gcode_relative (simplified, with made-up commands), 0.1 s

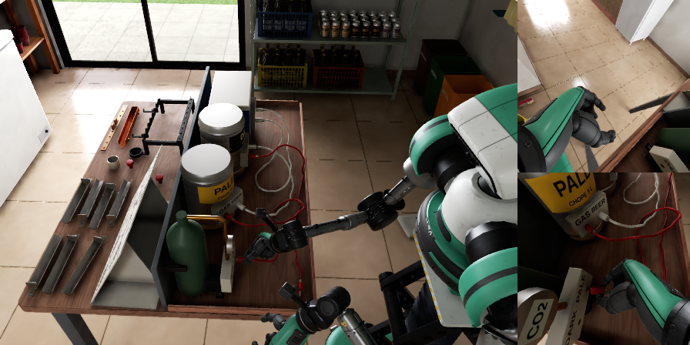R 537 -95 87, 66 29 -70, -7 -90 -43, 5, tips 15 34 124, 16 63 125, 7 45 63, -10 43 55, -22 42 50. L 487 163 163, 53 -51 -68, -33 -86 38, 28, tips 15 -17 125, 15 -76 126, 7 -44 74, -10 -40 66, -21 -39 60. Base. Camera 477 601 1080, 3 -73 -68, -100 -4 0

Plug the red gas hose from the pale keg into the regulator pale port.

T1 G91 G1 X0.0 Y0.0 Z0.0 A0.0 B0.0 C0.0 S0.0
T1 M100 (thumb) 0.3 2.1 -1.2
T1 M100 (index) -0.2 -2.1 -0.8
T2 G91 G1 X0.0 Y0.0 Z0.0 A0.0 B0.0 C0.0 S27.7
